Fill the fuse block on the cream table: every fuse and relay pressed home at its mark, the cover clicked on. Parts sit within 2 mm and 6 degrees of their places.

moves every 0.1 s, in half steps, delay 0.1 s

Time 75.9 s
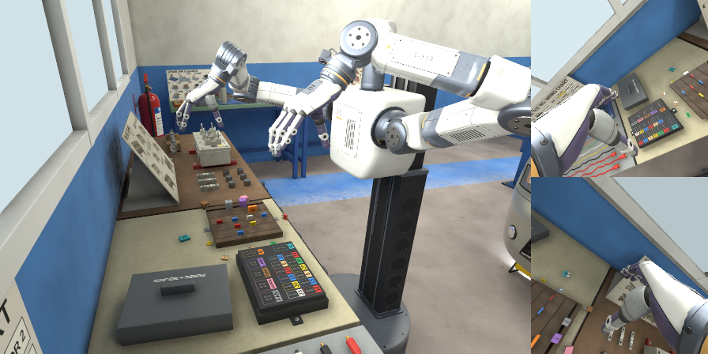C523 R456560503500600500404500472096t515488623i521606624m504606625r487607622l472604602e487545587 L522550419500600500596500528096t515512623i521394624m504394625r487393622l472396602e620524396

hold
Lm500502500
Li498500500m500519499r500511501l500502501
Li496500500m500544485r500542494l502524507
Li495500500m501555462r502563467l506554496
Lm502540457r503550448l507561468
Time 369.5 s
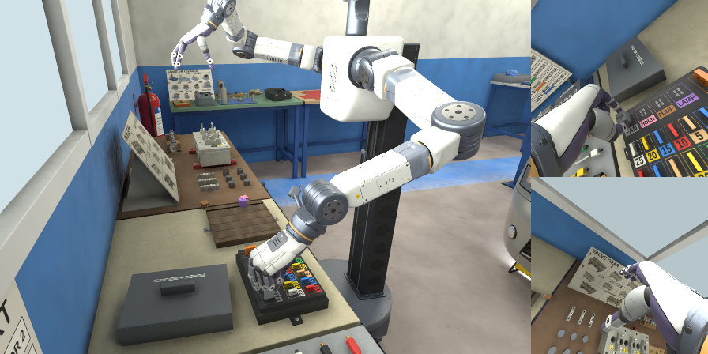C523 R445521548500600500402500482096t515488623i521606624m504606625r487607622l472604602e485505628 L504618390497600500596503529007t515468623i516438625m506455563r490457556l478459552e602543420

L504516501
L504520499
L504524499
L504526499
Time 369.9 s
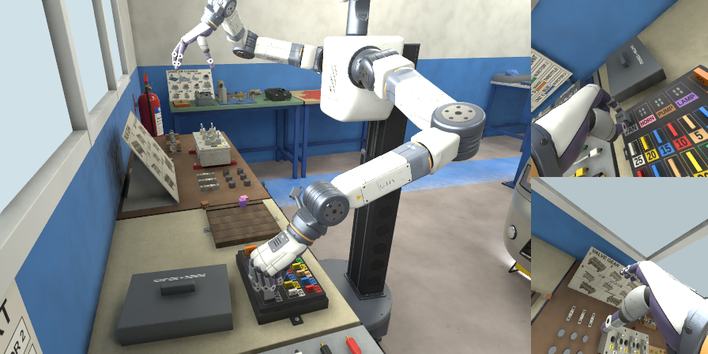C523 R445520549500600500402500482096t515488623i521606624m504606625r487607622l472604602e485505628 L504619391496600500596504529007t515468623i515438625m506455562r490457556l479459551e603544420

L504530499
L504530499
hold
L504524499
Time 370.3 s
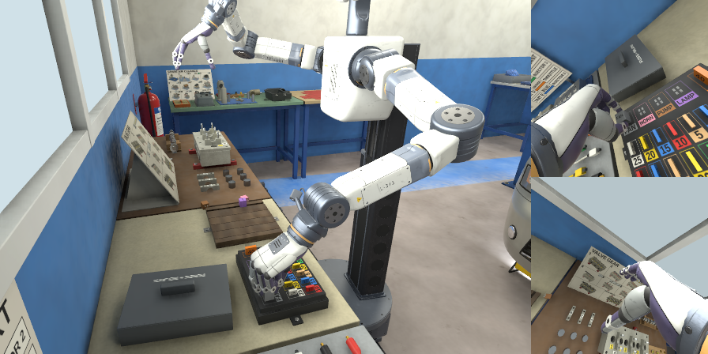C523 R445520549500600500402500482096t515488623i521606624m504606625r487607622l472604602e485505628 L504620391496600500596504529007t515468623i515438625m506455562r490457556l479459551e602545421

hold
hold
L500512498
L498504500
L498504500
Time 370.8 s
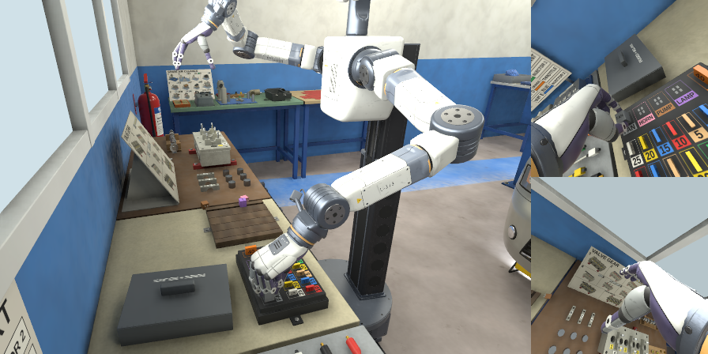C523 R445520549500600500402500482096t515488623i521606624m504606625r487607622l472604602e485505628 L504620391497600500596503529007t515468623i515438625m506455562r490457556l479459551e602545421

hold
hold
L498500500
hold
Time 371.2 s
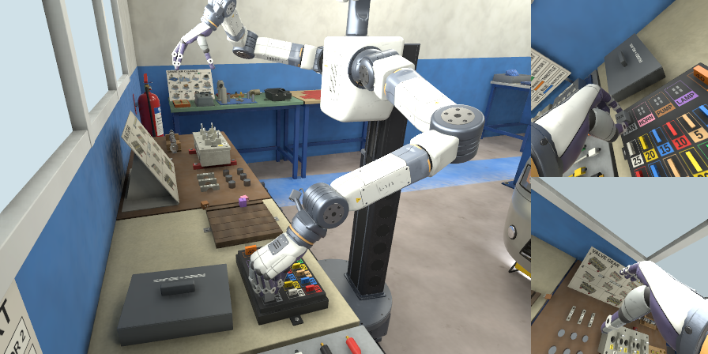C523 R445520548500600500402500482096t515488623i521606624m504606625r487607622l472604602e485505628 L504620391497600500596503529007t515469623i515438625m506455562r490457556l479459551e602545421

hold
hold
L500500500
hold
hold
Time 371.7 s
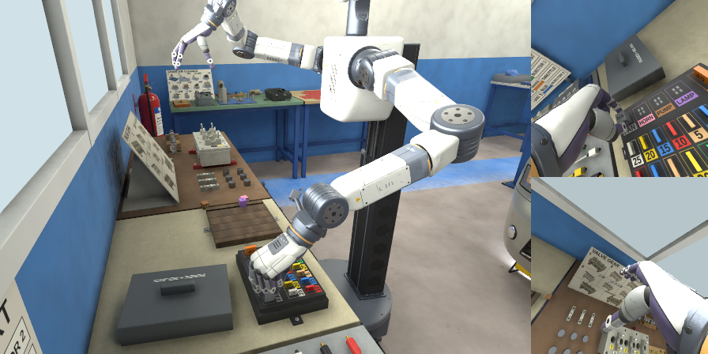C523 R445521548500600500402500482096t515488623i521606624m504606625r487607622l472604602e485505628 L504620391497600500596503529007t515469623i515438625m506455562r490457556l479459551e602544421

hold
Lt505461481i508539478
Lt502480493i503521492
Lt500501500i500499500
Lt500502500i500497500
Lt500504500i500496500
Lt500504500i500495500m500501503r500501502l500501501
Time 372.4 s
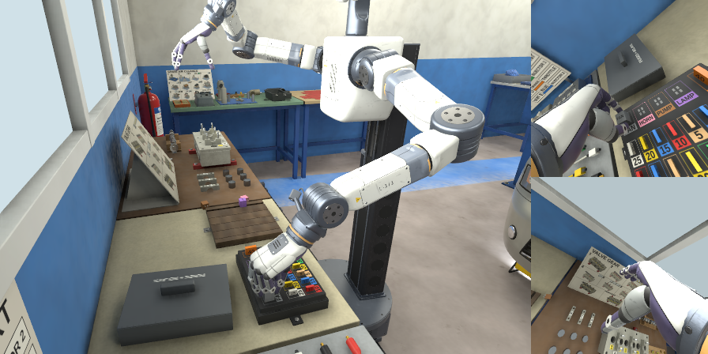C523 R445521548500600500402500482096t515488623i521606624m504606625r487607622l472604602e485505628 L504620391497600500596503529012t514472624i515435625m506455562r490457556l479459551e602544421

Lm500501504r500503504l500501503
Li500499500m500501508r500502506l500502507
Lt501500501m500500508r500501504
L500488500i500501500l500500503
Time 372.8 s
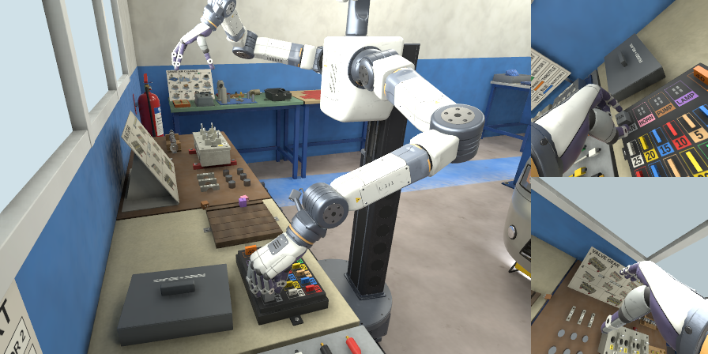C523 R445521548500600500402500482096t515488623i521606624m504606625r487607622l472604602e485505628 L504620391497600500596503529016t514475624i515432625m506457570r490460562l478461557e602544421

L500470502m500500502r500500502l501500502
L496456518m500500502
L492456543r500500502
L487468573r500500502l500500501
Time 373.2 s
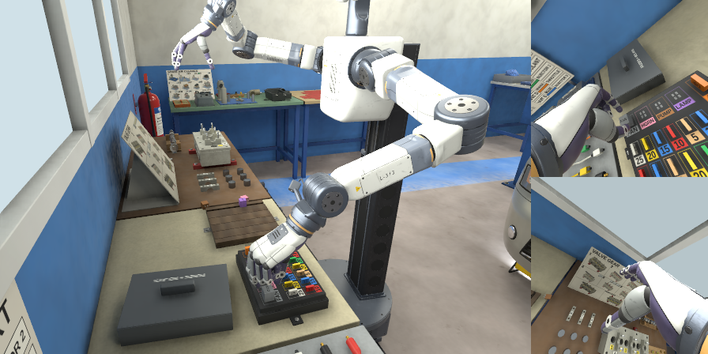C523 R445521548500600500402500482096t515488623i521606624m504606625r487607622l472604602e485505628 L503612395497600500596503529015t515474625i515432625m506457573r490460564l479461559e603537419

L483484597r500500502
L482496611500498498500
L480500619
L477500622
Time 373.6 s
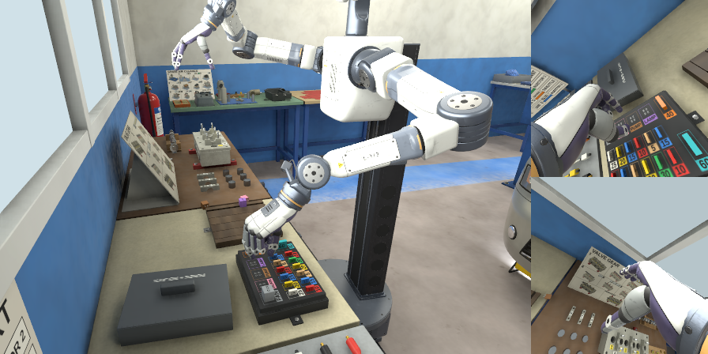C523 R445521548500600500402500482096t515488623i521606624m504606625r487607622l472604602e485505628 L500610416498600500595502530015t515474625i515432625m506457574r490460566l479461559e604540420

L478500624
L479500622
L478502624500500498500
L476500624
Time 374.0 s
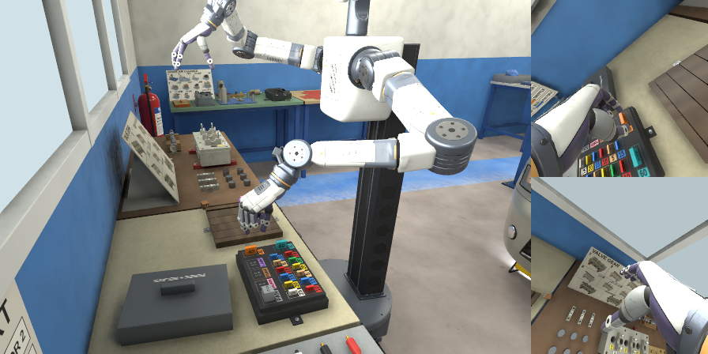C523 R445520548500600500402500482096t515488623i521606624m504606625r487607622l472604602e485505628 L496611442498600500595502530015t515474625i515432625m506457574r490460566l479461559e600557425

L476500624
L479500622
L479500622500500498500
L480500619
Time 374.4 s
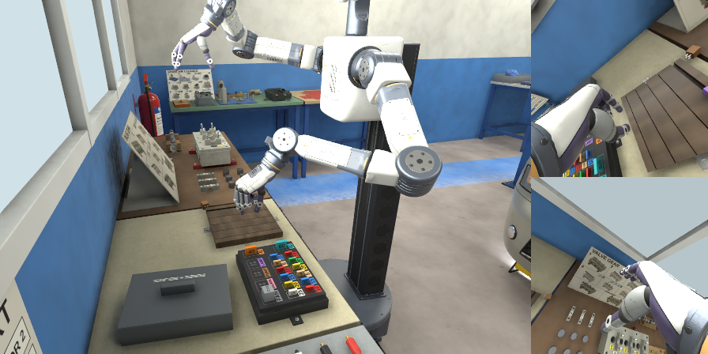C523 R445521548500600500402500482096t515488623i521606624m504606625r487607622l472604602e485505628 L492610467499600500595501531015t515474625i515432625m506457574r490460566l479461559e588575435

L479500612
L482504601
L485510589
L488520575500500498500
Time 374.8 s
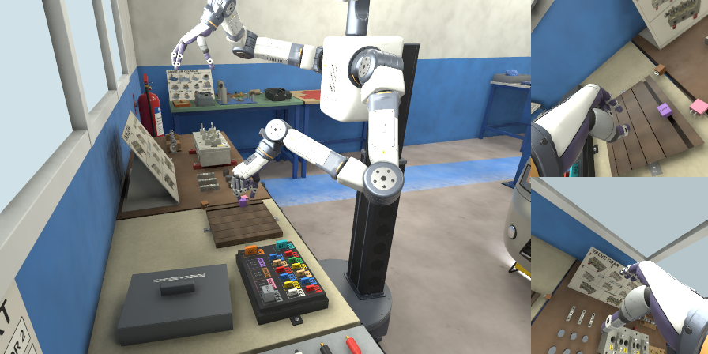C523 R445521548500600500402500482096t515488623i521606624m504606625r487607622l472604602e485505628 L488611489499600500595501531015t515474625i515432625m506457574r490460566l479461559e577587449

L489526563
L493528548
L495526536
L497520522
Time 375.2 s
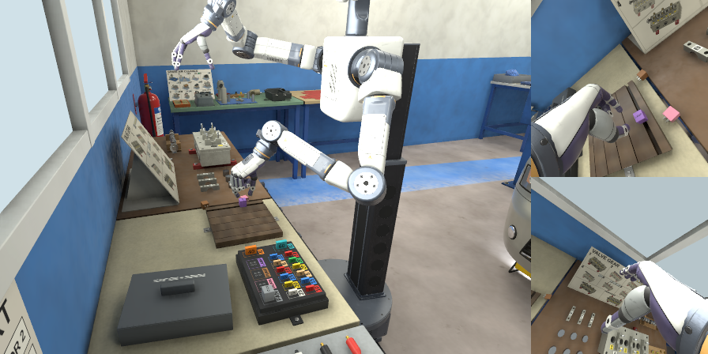C523 R445521548500600500402500482096t515488623i521606624m504606625r487607622l472604602e485505628 L486616500500600500595500531015t515474625i515432625m506457574r490460566l479461559e573592457

L497512512
hold
hold
L500500500
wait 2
L498510510499502504500e500500500
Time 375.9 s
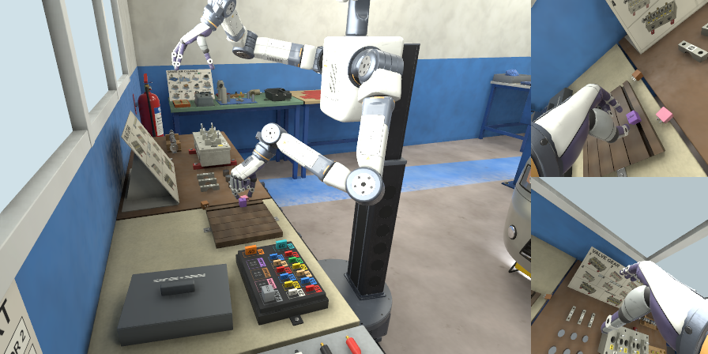C523 R445521548500600500402500482096t515488623i521606624m504606625r487607622l472604602e485505628 L486618501500600500595500531015t515474625i515432625m506457574r490460566l479461559e572592458

L495518519498502508500
L496524518496502507500
L498524510
L499520504500502502500
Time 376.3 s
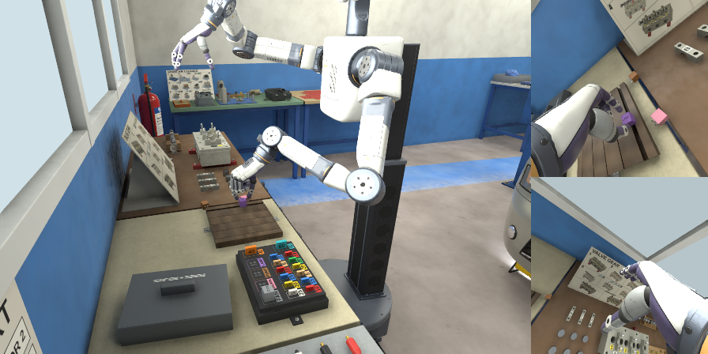C523 R445521548500600500402500482096t515488623i521606624m504606625r487607622l472604602e485505628 L485622504496600498595504529015t515474625i515432625m506457574r490460566l479461559e573593459

L500516502
hold
hold
L500500500
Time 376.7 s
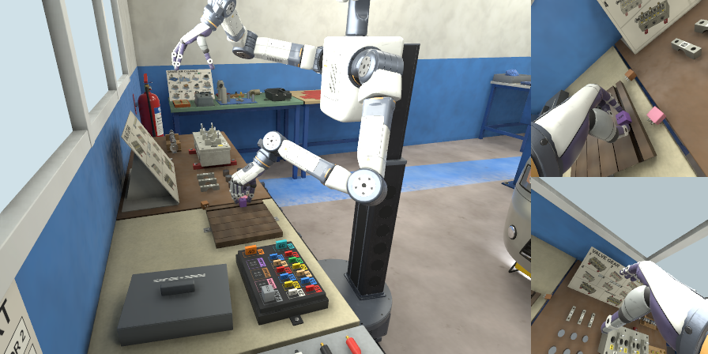C523 R445521548500600500402500482096t515488623i521606624m504606625r487607622l472604602e485505628 L485624504495600499596505529015t515474625i515432625m506457574r490460566l479461559e574593460

Lt500494500i500505500
hold
Lt500494500i500505500
Lt500498499i500502499
Lt500493498i501507498r500500499
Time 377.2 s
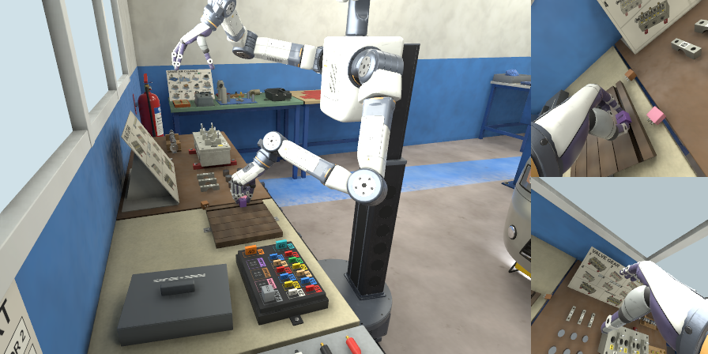C523 R445521548500600500402500482096t515488623i521606624m504606625r487607622l472604602e485505628 L485624504495600499596505529009t515470625i515435626m506457574r490460566l479461559e574593459

Lt501487496i502513496m500500497r500500497l500500497
Lt501483495i502516495l501500497
Lm500500497r500500497
Lm500500497r500500497l501499498
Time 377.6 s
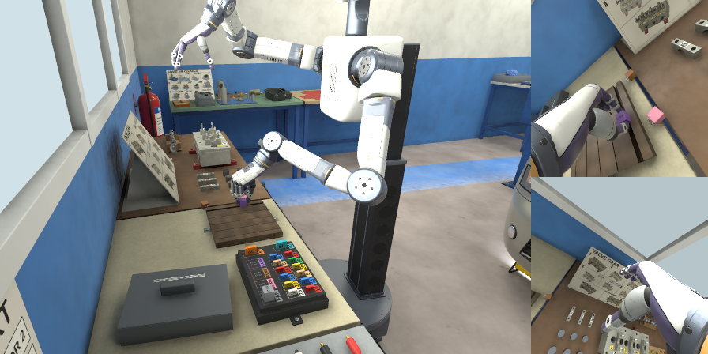C523 R445521548500600500402500482096t515488623i521606624m504606625r487607622l472604602e485505628 L485624504495600499596505529007t515469624i515437625m506457571r490460563l479461557e574593459

Lm500500497l500500498
Lm500500497r500500497l500500498
Lm500500497r500500497l500500498
hold
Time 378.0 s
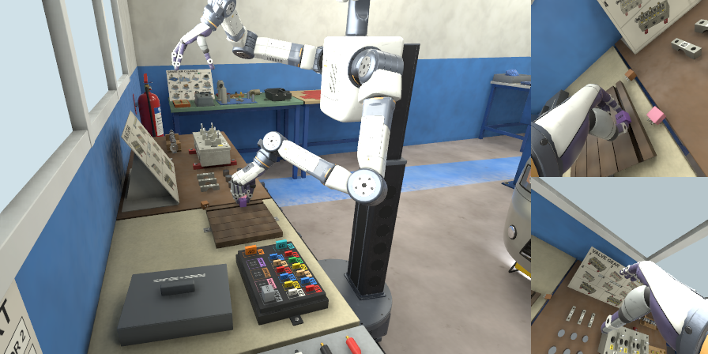C523 R445521548500600500402500482096t515488623i521606624m504606625r487607622l472604602e485505628 L485624504495600499596505529007t515469624i515437625m506456568r490460560l479460554e574593459

L500498500t502484495m500500497r500499498l500499498
L500484500
L500466498
L499446494m500499498r499499499l500499499
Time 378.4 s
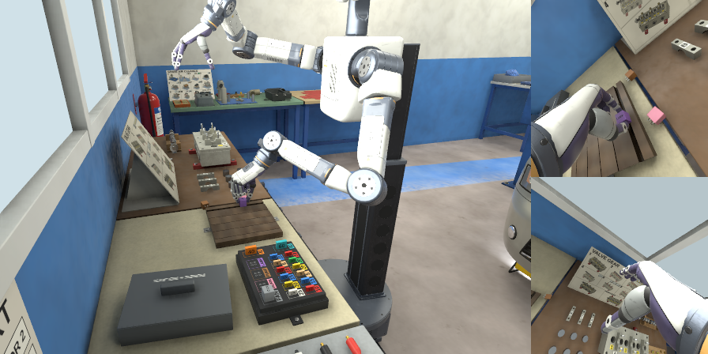C523 R445521548500600500402500482096t515488623i521606624m504606625r487607622l472604602e485505628 L485622504495600499596505529007t515469624i515437625m507456564r491459558l479459552e573593459

L502436484
L505442454
L511456418r500499499e522462435
L516476389e549446417
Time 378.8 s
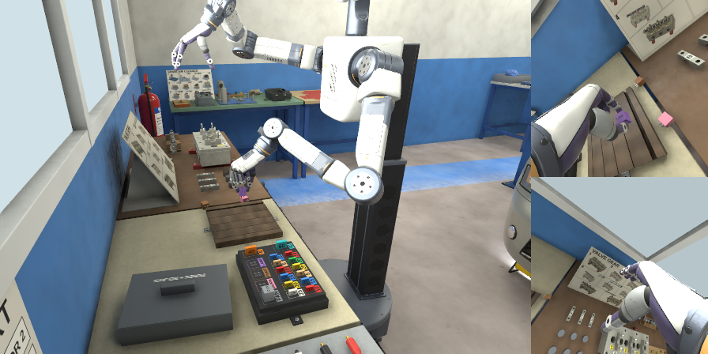C523 R445521548500600500402500482096t515488623i521606624m504606625r487607622l472604602e485505628 L485611498495600498596505529008t515469624i515437625m507455563r490458557l478459551e573589452

L518492375e566438415
L519498369e573430421
L520500367e572424425
L517500368e568416432
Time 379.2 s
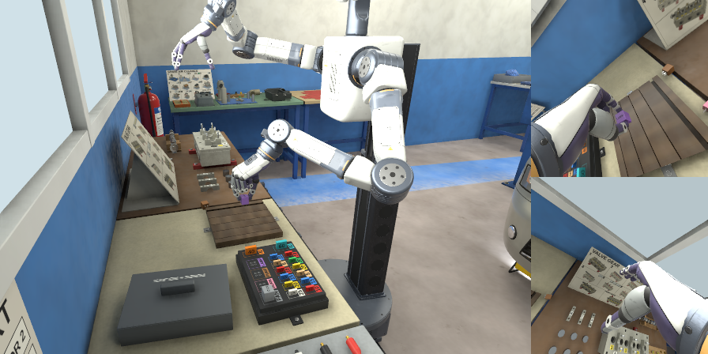C523 R445521548500600500402500482096t515488623i521606624m504606625r487607622l472604602e485505628 L489608472495600499596505529008t515469624i515437625m507455563r490458556l478459551e587574435

L517500370
L516498374
L517500377
L516500391
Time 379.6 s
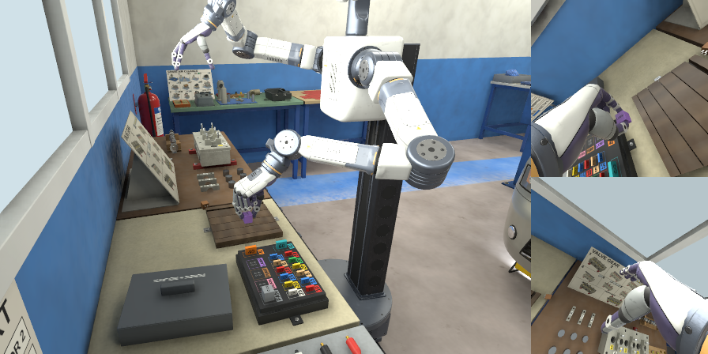C523 R445521548500600500402500482096t515488623i521606624m504606625r487607622l472604602e485505628 L492608445495600499596505528008t515469624i515437625m507455563r490458556l478459551e598557425

L514500400500500502500
L512504415
L511510429
L507522446
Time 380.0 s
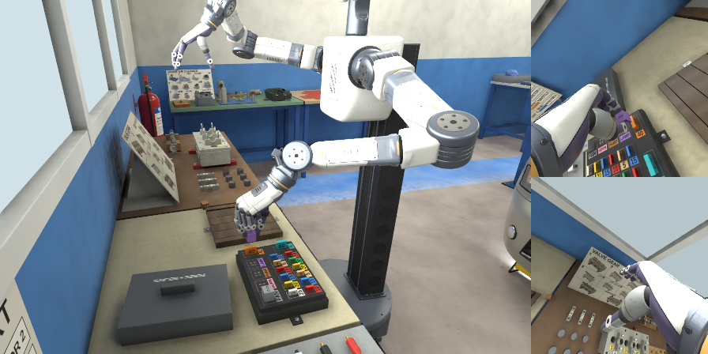C523 R445521548500600500402500482096t515488623i521606624m504606625r487607622l472604602e485505628 L495609426495600499596506528008t515469624i515437625m507455563r490458556l478459551e602545421

L505530464
L504530484
L501522496
L500514500
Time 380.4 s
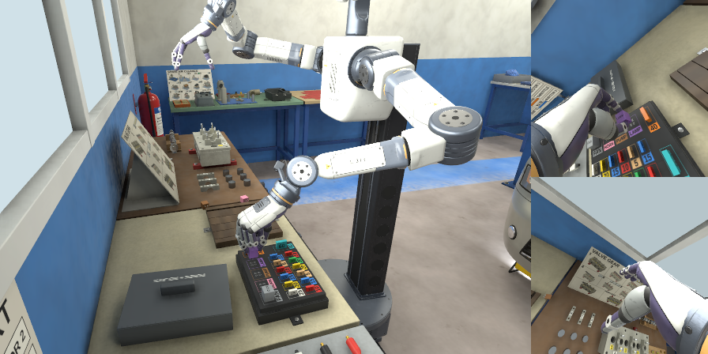C523 R445521548500600500402500482096t515488623i521606624m504606625r487607622l472604602e485505628 L496614419495600499596506528008t515469624i515437625m507455563r490458556l478459551e602547421

hold
L500502500
hold
hold
hold
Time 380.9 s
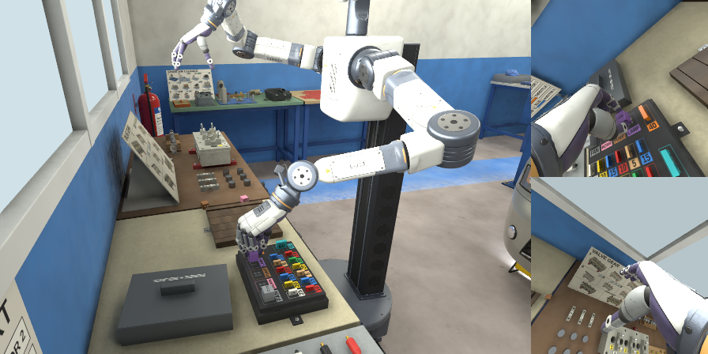C523 R445521548500600500402500482096t515488623i521606624m504606625r487607622l472604602e485505628 L496616419495600498596506528008t515469624i515437625m507455563r490458556l478459551e602548422

hold
L501504502t503474490i505525490m500500501
L501508504t505461480i508537480r500500501
L501510504t505459478i504540477r500499500
L502510500t510461479i498539476
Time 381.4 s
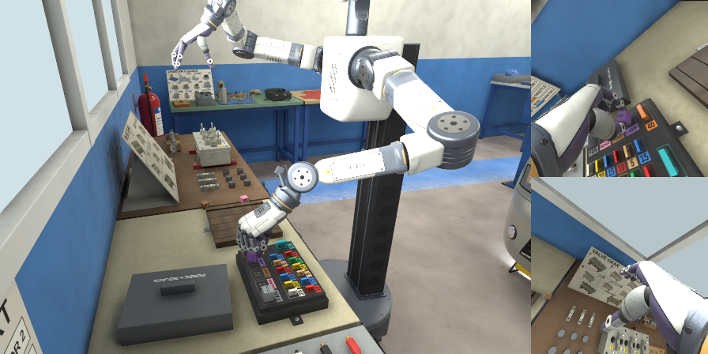C523 R445521548500600500402500482096t515488623i521606624m504606625r487607622l472604602e485505628 L496617420495600498596506528004t507466623i519438625m507455564r490458557l478459551e602549422

L502512499t516462479i505540476m500500499
L502512500t518461479i507540477
L504516501i507539477
L504520501
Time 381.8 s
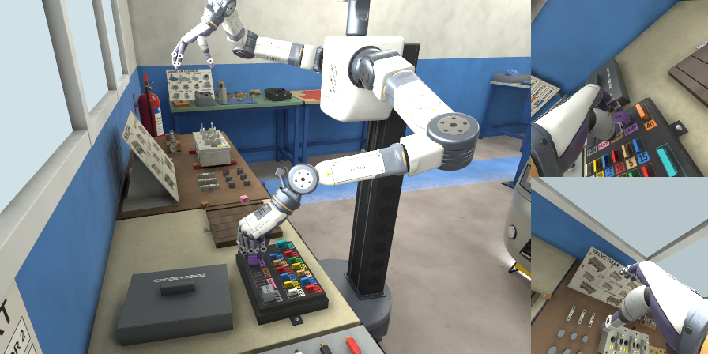C523 R445520548500600500402500482096t515488623i521606624m504606625r487607622l472604602e485505628 L496618420494600498596507528005t510467623i516437625m507455563r490457556l478459551e602550422

L504524499
L506528499
L504528499
L504526499
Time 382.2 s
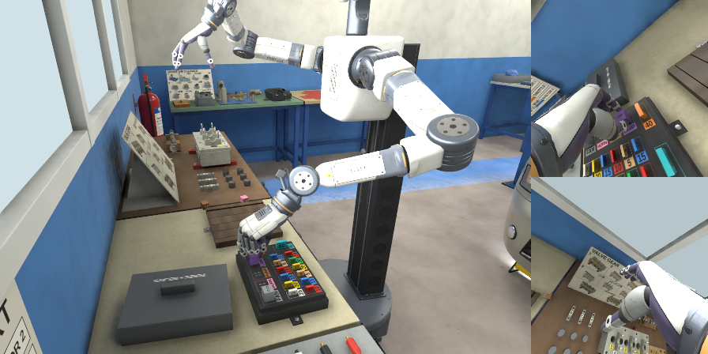C523 R445520549500600500402500482096t515488623i521606624m504606625r487607622l472604602e485505628 L496619420493600498596507528006t516467624i515436625m507455563r490457556l478459551e602551423

L504526499
Lt508461479i509540478
hold
hold
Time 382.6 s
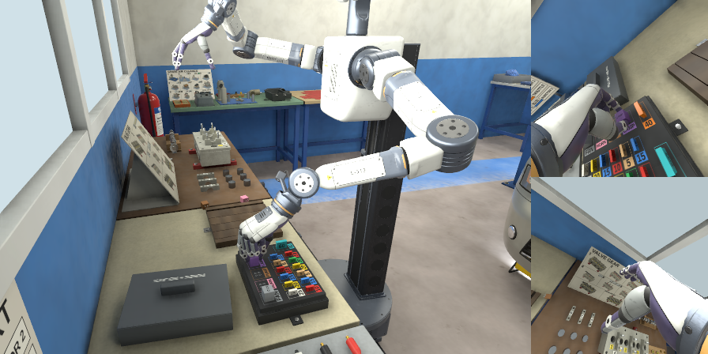C523 R445520549500600500402500482096t515488623i521606624m504606625r487607622l472604602e485505628 L496620420493600498596507528006t516466624i515436625m507455563r490457556l478459551e602551423

L502510500
L500502500
L498500500500500498500
hold
hold
